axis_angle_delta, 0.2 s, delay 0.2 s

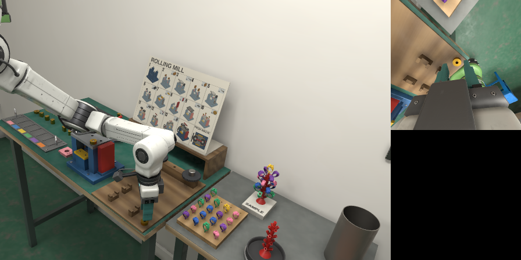R 643 -277 60, 1 0 -100, -48 -88 0, 38. Base. Camera 180 -851 741, 66 59 -46, 71 -70 12

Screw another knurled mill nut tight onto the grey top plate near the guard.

position: -0.4 0.0 -2.4; rotation: 0.09 0.42 -0.90 1.2
base: 0.0 0.0 0.0
